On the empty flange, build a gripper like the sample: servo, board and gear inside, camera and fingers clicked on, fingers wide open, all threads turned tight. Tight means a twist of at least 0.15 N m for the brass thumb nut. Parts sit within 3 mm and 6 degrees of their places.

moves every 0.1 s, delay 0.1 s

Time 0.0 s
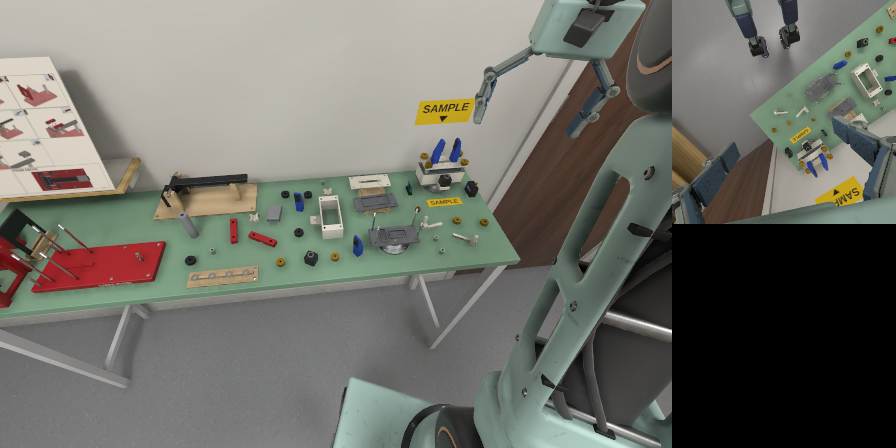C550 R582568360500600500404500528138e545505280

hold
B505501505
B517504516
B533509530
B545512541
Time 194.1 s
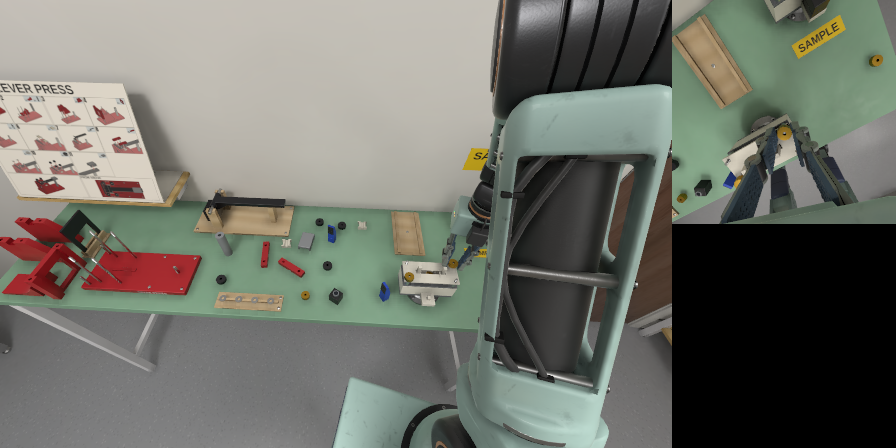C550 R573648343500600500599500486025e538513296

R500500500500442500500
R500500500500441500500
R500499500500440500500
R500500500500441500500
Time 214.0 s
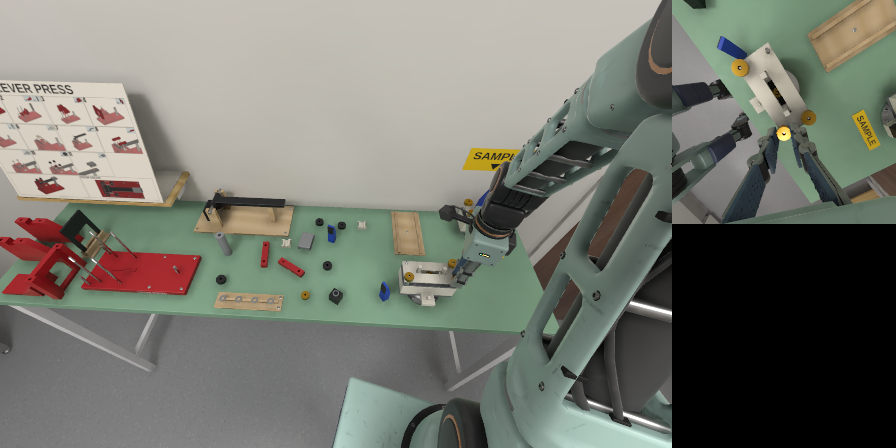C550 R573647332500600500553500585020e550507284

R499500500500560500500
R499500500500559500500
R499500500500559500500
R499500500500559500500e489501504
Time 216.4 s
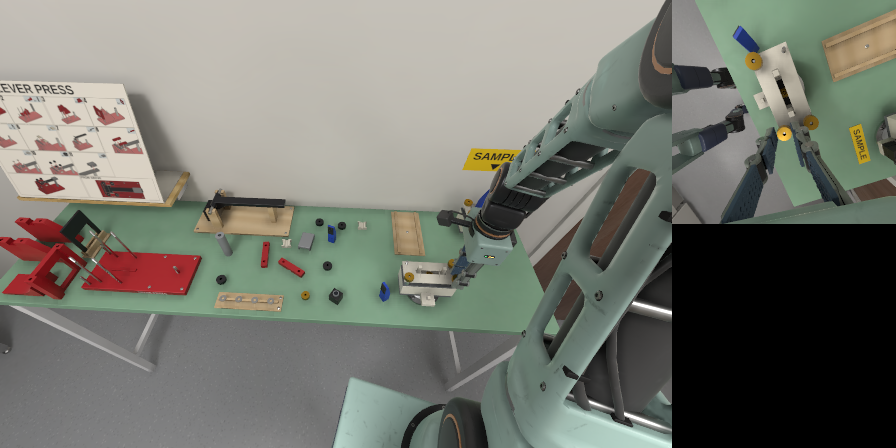C550 R573647332500600500495500600025e553507283

R500500500500441500500
R500500500500441500500
R500500500500441500500
R500500499500442500500
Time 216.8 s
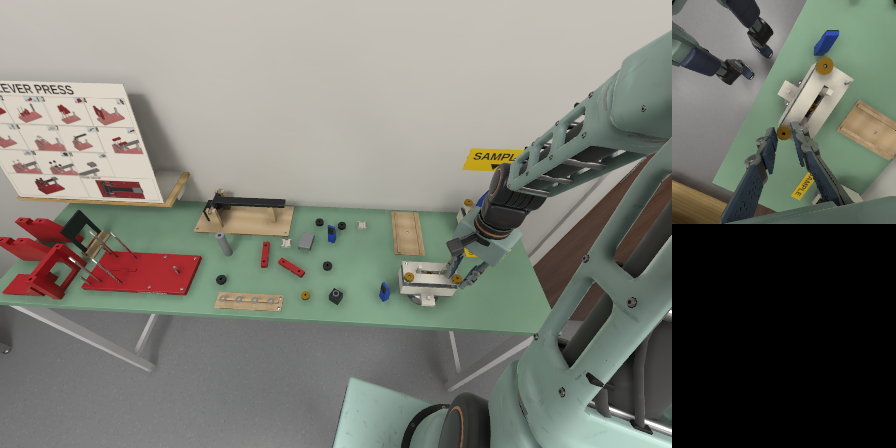C550 R573647332500600500419500558025e557507282

R500500500500441500500
R500500500500441500500
R500500500499442500500
R500500500499441500500
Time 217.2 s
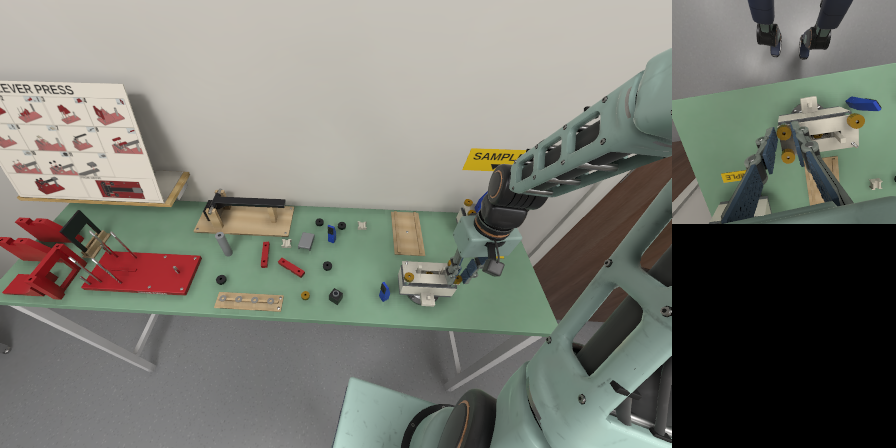C550 R573647332501600500401501484025e561508280

R500501500500441501500
R500501500500441501500
R500500500500441500500
R500499500500441500500
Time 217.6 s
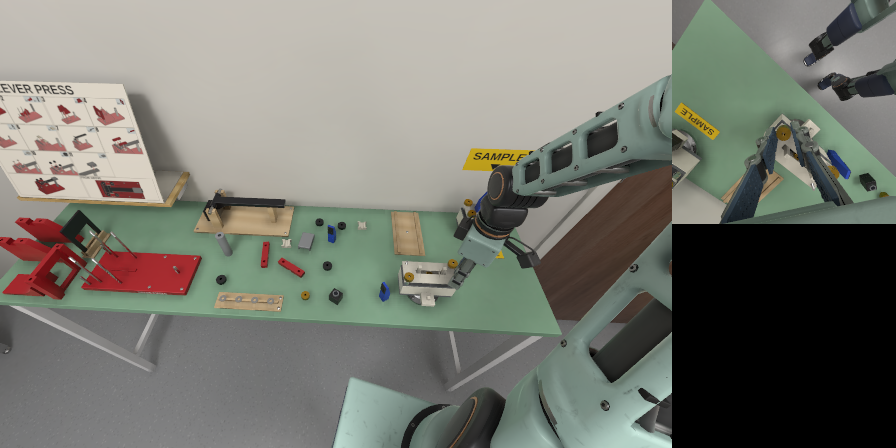C550 R573647332501600500461500408025e568509278

R500500500500441500500
R500501500500441500500
R500500500500441500500
R500500500500441501500
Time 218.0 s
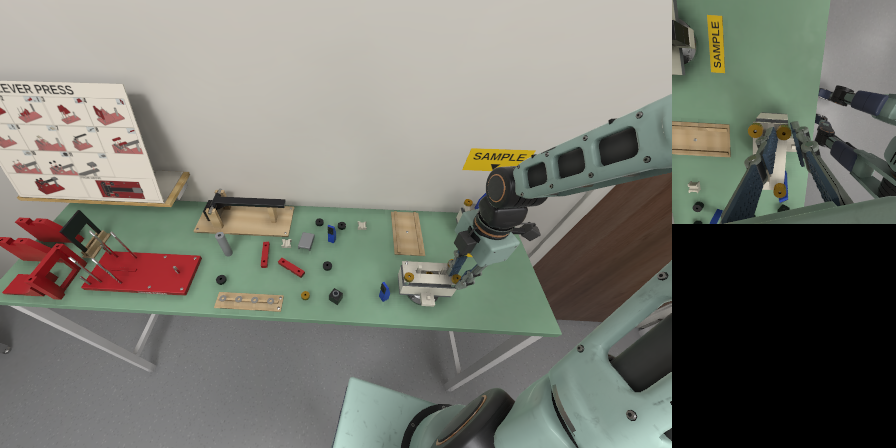C551 R573647332501600500548499412025e575510276

R500500500500441501500
R500500500500442500500
R500500500500442500500e524511492
R500501500500454500500
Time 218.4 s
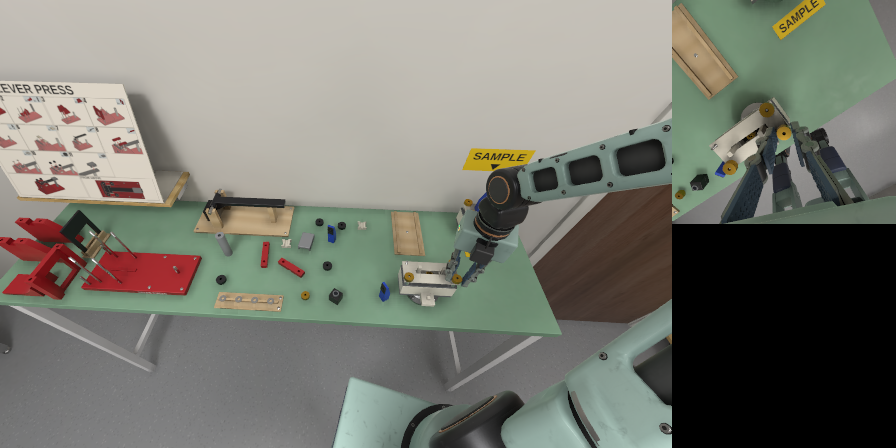C550 R573647332501600500598499482025e584514273

R501500500500478500500
hold
hold
hold
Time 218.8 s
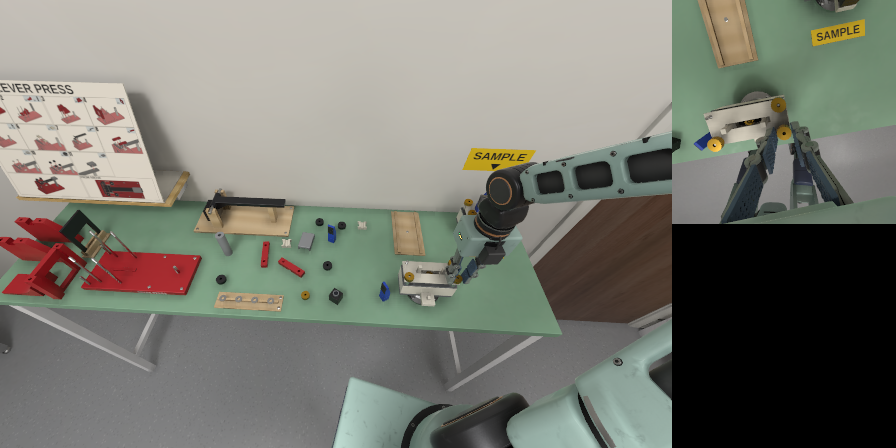C550 R573647332501600500600499502025e587515272

R500501500500500501492
hold
R500500500
hold
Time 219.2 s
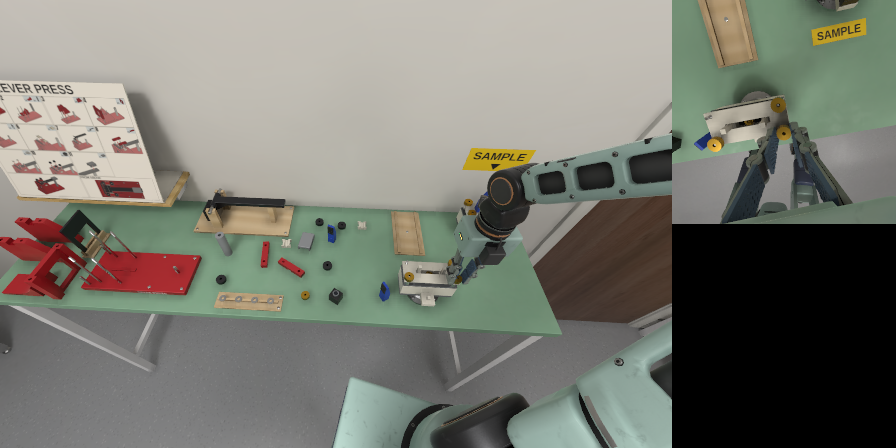C550 R573647332500600500600500502021e587515272

R500500500500514500500
R500500500500538500500
R500500500500553499500
R500500500500559499500
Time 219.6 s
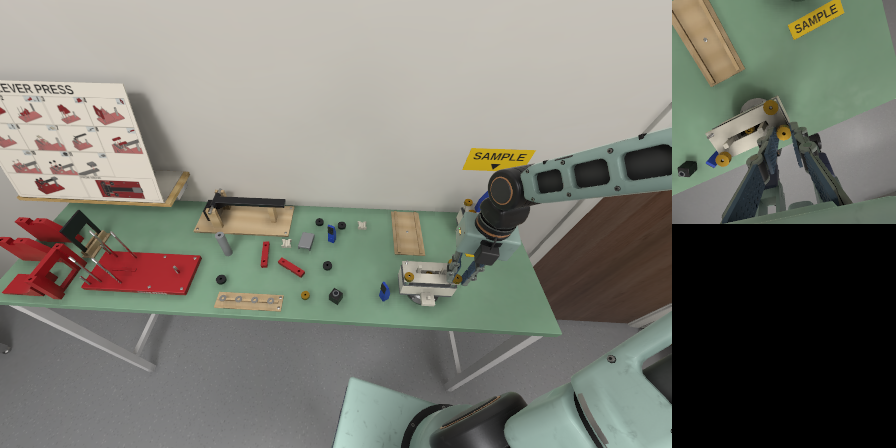C550 R573647332500600500589500455021e582513274

R500500500500559499500
R500500500500558500500
R500500500500559500500
R500500500499559500500
